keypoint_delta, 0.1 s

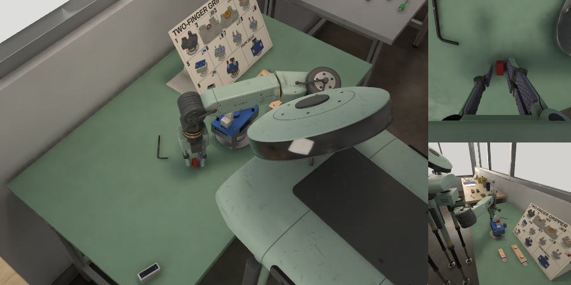R -60 1142 784, 0 100 0, 97 0 25, 29. Base. Camera 1173, 0 80 60, 100 0 0

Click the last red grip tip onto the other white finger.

R500502500 B500500500
